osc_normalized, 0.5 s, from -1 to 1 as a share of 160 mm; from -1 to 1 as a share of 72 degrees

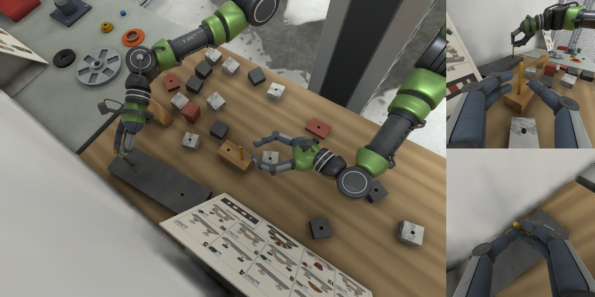R 670 -281 118, 75 -3 -66, -35 -87 -36, 0, tips 0 -8 145, 12 9 147, -12 6 145. L 435 2 96, 55 -83 -9, -83 -55 0, 25, tips 0 22 146, 12 -21 147, -12 -21 147. Base. Camera 649 176 739, -23 -36 -91, -66 74 -13

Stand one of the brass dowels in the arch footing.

[-0.002, -0.002, -0.048, 0.000, 0.000, 0.000, 1.00, 0.000, 0.000, 0.000, 0.000, 0.000, 0.000, 0.000, 0.000, 0.000, 0.000, 0.000, 0.000, 0.000, 0.000, 0.000, 0.59, 0.000, 0.000, 0.000, 0.000, 0.000, 0.000, 0.000, 0.000, 0.000, 0.000, 0.000, 0.000]
